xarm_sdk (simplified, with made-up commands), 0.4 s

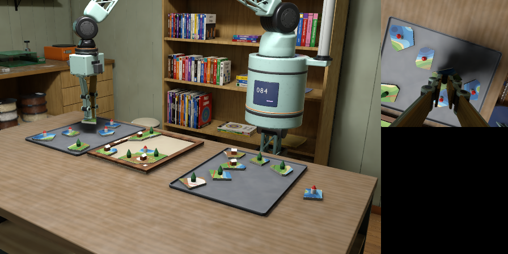R 787 -497 885, 0 0 -100, -99 -17 0, 14. Camera 1838 663 1298, -81 -51 -29, -54 84 2
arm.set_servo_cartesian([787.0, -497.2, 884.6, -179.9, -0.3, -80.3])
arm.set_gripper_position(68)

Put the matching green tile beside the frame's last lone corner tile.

arm.set_servo_cartesian([809.8, -429.5, 893.9, -180.2, 0.2, -42.4])
arm.set_gripper_position(2)
